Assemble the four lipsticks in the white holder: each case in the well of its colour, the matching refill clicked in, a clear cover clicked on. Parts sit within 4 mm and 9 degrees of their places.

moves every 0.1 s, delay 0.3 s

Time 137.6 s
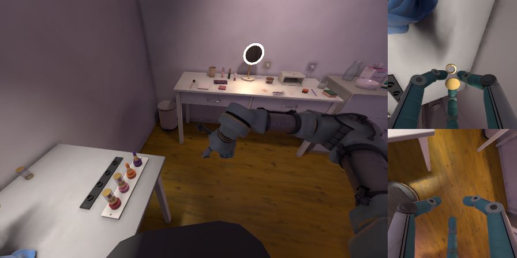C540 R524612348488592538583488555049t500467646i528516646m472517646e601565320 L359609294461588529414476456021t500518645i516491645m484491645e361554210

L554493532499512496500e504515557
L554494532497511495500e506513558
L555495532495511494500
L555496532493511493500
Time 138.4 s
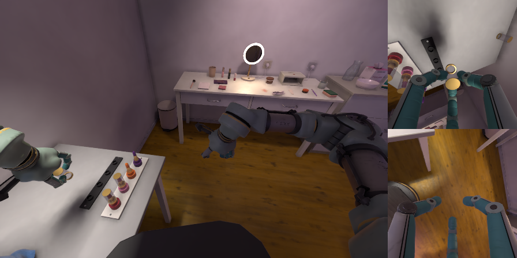C540 R524612348488592538583488555049t500467646i528516646m472517646e601565320 L399605319479591536403484483021t500518645i516491645m484491645e363565248

L553502532486508494500
L547505528486508495500
L538506524486507496500
L526507516487506497500
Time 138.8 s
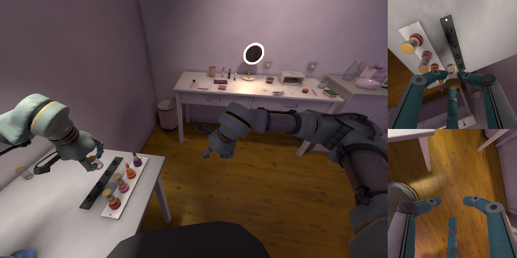C540 R524612348488592538583488555049t500467646i528516646m472517646e601565320 L419605331491597524400492496021t500518645i516491645m484491645e373566272

L515507509490506498500
L506504503494504498500t500480489i474514482m524515484
hold
hold
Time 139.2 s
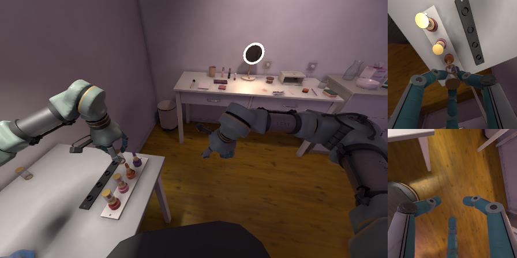C540 R524612348488592538583488555049t500467646i528516646m472517646e601565319 L434608340498600506400498506021t500518645i516491645m484491645e386565288

hold
hold
L501499499
hold
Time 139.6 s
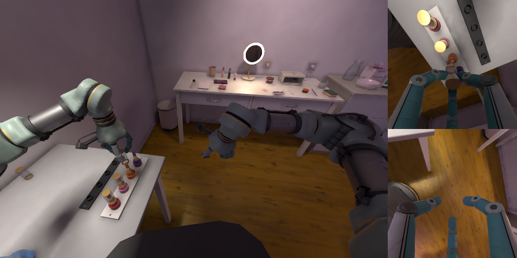C540 R524612348487592538583488555049t500467646i528516646m472517646e601565320 L435609341500600500400500510021t500518645i516491645m484491645e388565290

L500500499
hold
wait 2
L500500498503500503500
L500503498506500505500
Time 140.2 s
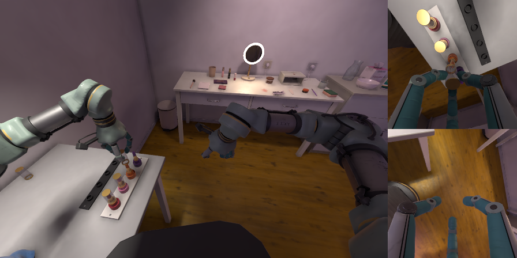C540 R524612348487592538583488555049t500467646i528516646m472517646e601565320 L435610341500600500400500510021t500518645i516491645m484491645e388565290

L500506498
L500510498
L499515499
L500520499500500501500
L500519499
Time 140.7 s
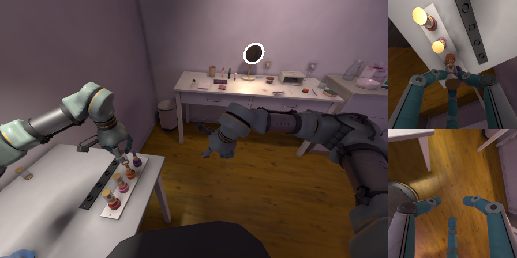C540 R524612348487592538583488555049t500467646i528516646m472517646e601565320 L435611341496600505401496510021t500518645i516491645m484491645e388566290

L501514499
L500507499
L500502499
hold
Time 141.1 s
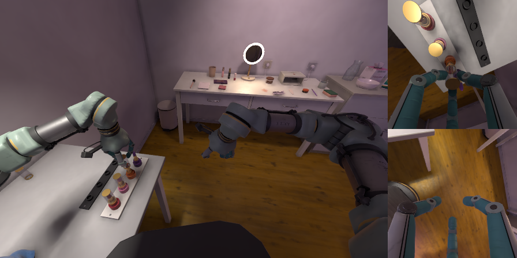C540 R524612348487592538583488555049t500467646i528516646m472517646e601565320 L435618341495600506401495510021t500518645i516491645m484491645e388570289

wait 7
Lm523515485
hold
hold
hold
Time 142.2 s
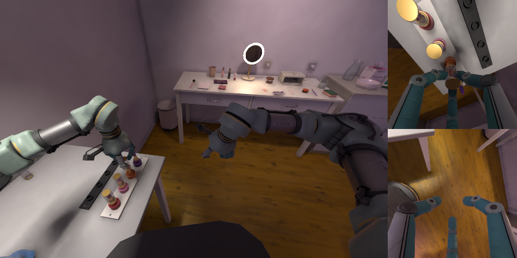C540 R524612348487592538583488555049t500467646i528516646m472517646e601565320 L435620341495600506401494510021t500518645i516491645m484491645e388572289

L501500499501500500500
L501502499
L501503499
L500503499
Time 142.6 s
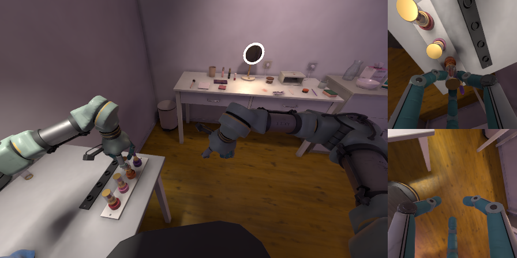C540 R524612348487592538583488555049t500467646i528516646m472517646e601565320 L435620341495600506401494510021t500518645i516490645m484491645e388572289

L500504499
L500504499
L500504499
L500503499
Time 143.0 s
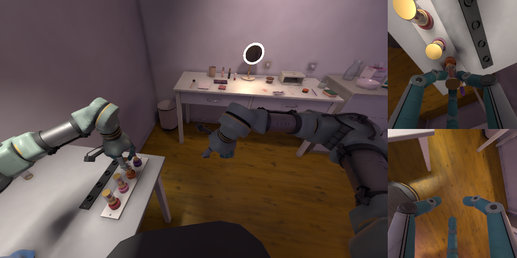C540 R524612348487592538583488555049t500467646i528516646m472517646e601565320 L435622341495600506401494510021t500518645i516490645m484491645e388572289

L501503499
L501504499
L501504498
L500504499i475515482m524514484
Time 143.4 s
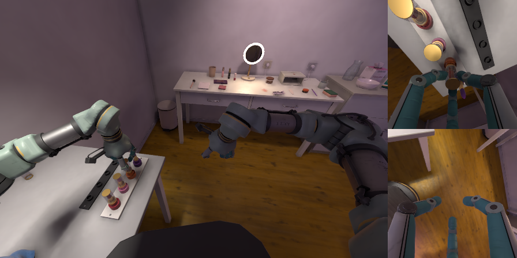C540 R524612348487592538583488555049t500467646i528516646m472517646e601565320 L435624341495600506401494510021t500518645i516490645m484491645e388574288

hold
hold
Lt500478488i473516481m526515483
Lt500480489i475515482m524514484
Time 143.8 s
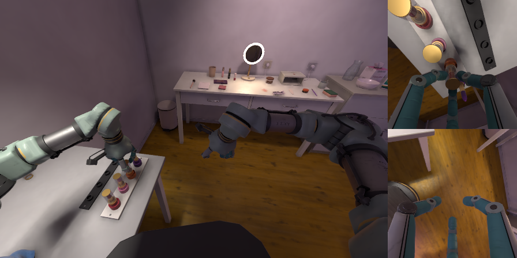C540 R524612348487592538583488555049t500467646i528516646m472517646e601565320 L435625341495600506401494510021t500518645i516490645m484491645e388575288

hold
L500501499
L500503499
L500507499t500478488i473516481m526515483
L500512499t500476486i470518477m529517480
L500515498t500473483i467519473m532519475
L500517498t500472482i466520472m535520471
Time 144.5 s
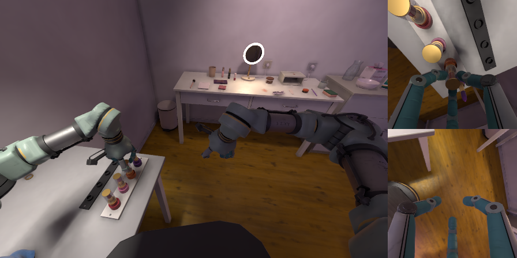C540 R524612348487592538583488555049t500467646i528516646m472517646e601565320 L435625341495600507401494510021t500518645i516491645m484491645e388575288

L499517498t500472483i467519473
L499517498m535519472
hold
hold
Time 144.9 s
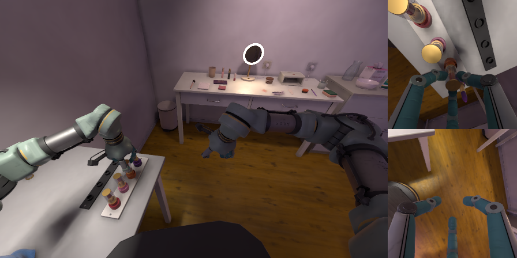C540 R524612348487591538583488555049t500467646i528516646m472517646e600565321 L435626342495600508401494509020t500518644i515491644m484492645e388576289

L499507498t500485493i481511490m520511489
L499500498t500501500i499500500m501500500
L499499498t500501500i501500500m499500500
L500499498t500502500i501499500m498499500
L500497497t500503500i502499500m498499500
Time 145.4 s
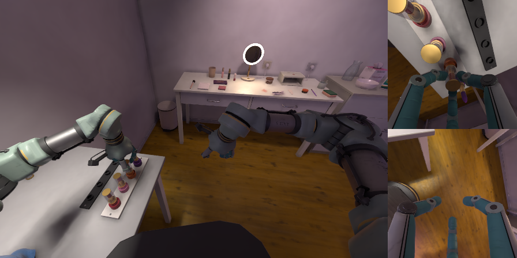C540 R524612349487592538583488555049t500467646i528516646m472517646e600565321 L435626343495600508401494509020t500518644i516491644m484492645e388576289

L500493497t500509501i507496501m492495501
L500487498t500511501i511494501m490493501
L500481499501500499500t500508501i508495501m492495501
L500476499506500499500i505497501
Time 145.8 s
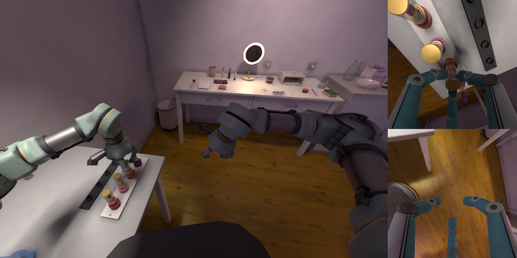C540 R524612348487592538583488555049t500467646i528516646m472517646e601565319 L435626341495600506401494510026t500522645i518489645m482490645e388575288

L500474498512500500500
L500476497517500500500t500501501
L500480497519500500500m499499500e486496486
L500486497519500500500e485499484
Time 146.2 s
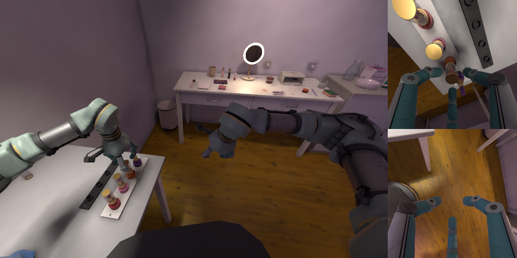C540 R524612348487592538583488555049t500467646i528516646m472517646e601565319 L435620341496600509401495510047t500532646i527484646m473484646e387572288

L501490497517500500500
L501495498511500500500
hold
hold
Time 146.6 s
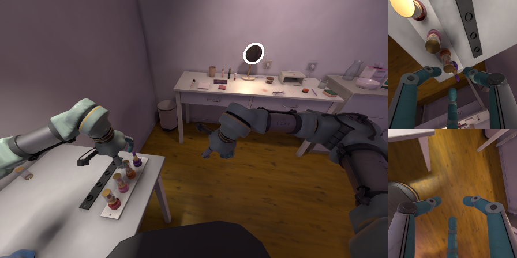C540 R524612348487592538583488555049t500467646i528516646m472517646e601565320 L435613341495595531401492508049t500533647i528484646m472484646e382570283

hold
hold
hold
B506499498
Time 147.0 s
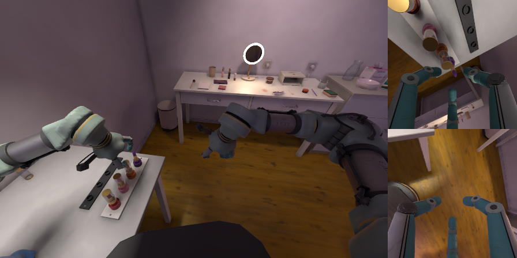C540 R524612348487592538583488555049t500467646i528516646m472517646e601565320 L435612341495591540401491507050t500533647i528484646m471484646e380572280

B516498494
B527496489
B537494485
B544492482
B548492481
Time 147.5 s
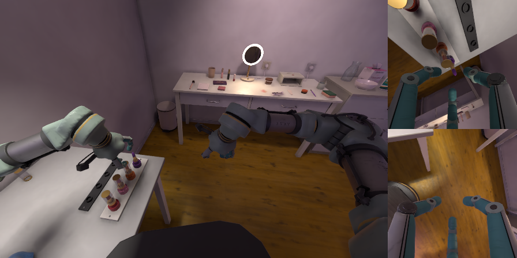C540 R524611349488591539583488555049t500467646i528516646m472517646e601565322 L435611342495591540401491507050t500533647i528484646m471484646e380572282

B548492481
B546492482
B540493484
B533495487
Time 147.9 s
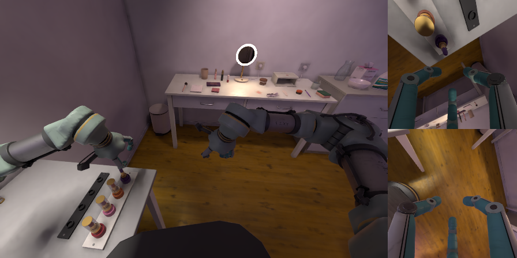C540 R524613348488592538583489555049t500467646i528516646m472517646e601565319 L435612342495592540401492507050t500533647i528484646m471484646e380572280

B523497490
B511498495
hold
hold
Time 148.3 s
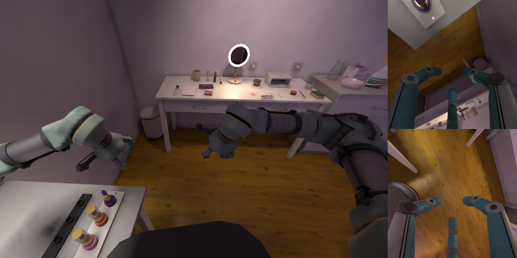C541 R524612347487592538583489555049t500467646i528516646m472517646e601564318 L435612340495592540401491507050t500533647i528484646m471483646e380571279

hold
hold
hold
hold
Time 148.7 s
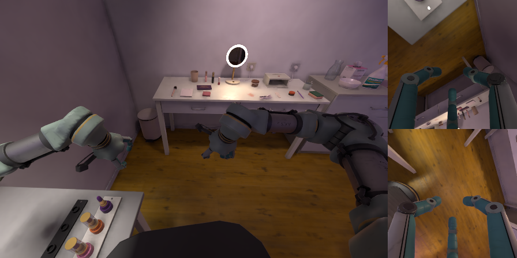C540 R524612347487591538583488555049t500467646i528516646m472517646e601564320 L435612340495591540401491507050t500533647i528484646m471483646e380571280

hold
hold
hold
hold
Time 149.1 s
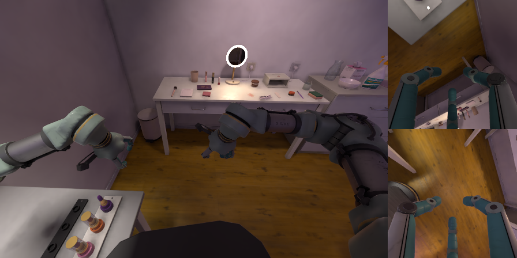C540 R524612348488592538583489555049t500467646i528516646m472517646e601565319 L435612341495592540401492507050t500533647i528484646m471483646e380572280

hold
L495499497500499500500t500499499
L489499493500497500500t500493498i493504498m507504498
L477499486501495500500t500497500i498501500m502501500
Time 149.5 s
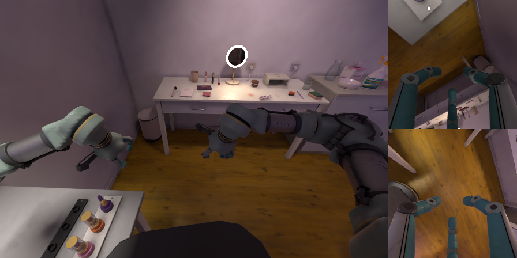C540 R524612348487592538583488555049t500467646i528516646m472517646e601565320 L435612341495592540401491507050t500533647i528484646m471483646e380572280

L466499481501495500500t500494499i493504498m507504498
L456499476501495501500t500488496i485509494m516509494
L450499474502494503500t500502501i502499501m499499501
L448500473502493504500
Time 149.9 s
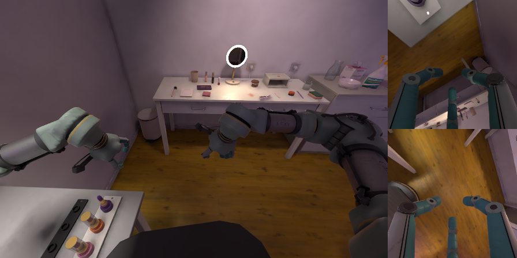C540 R524612348487592538583488555049t500467646i528516646m472517646e601565319 L431612339494591540400492504041t500528646i525486645m475486645e377571277

L447500473502492505500
L447500473501492506500
L447500472501492506500t500501500
L448501472501491507500
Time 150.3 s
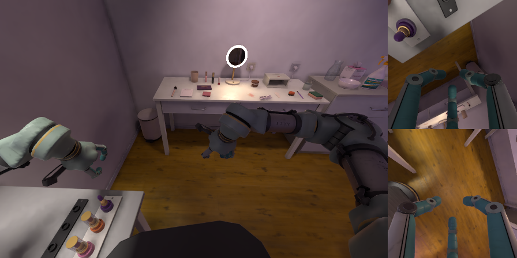C540 R524612348487592538583488555049t500467646i528516646m472517646e601565320 L414612330488590541401489496036t500527646i522487645m478487645e368570261

L448501472501491507500
L448501473500491506500
L448501473499491505500
L448502473499491504500
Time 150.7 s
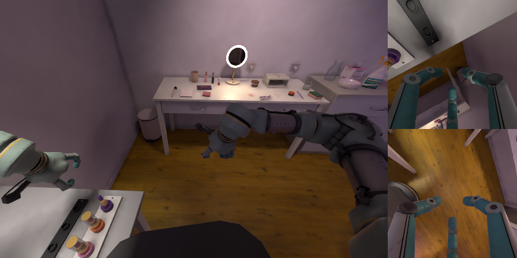C540 R524612348487592538583488555049t500467646i528516646m472517646e601565320 L393613320477588541403482486044t500530647i526485646m475485646e362567242

L447502473498491503500
L447502473498491502500
L447502473497491500500
L447503473496491498500
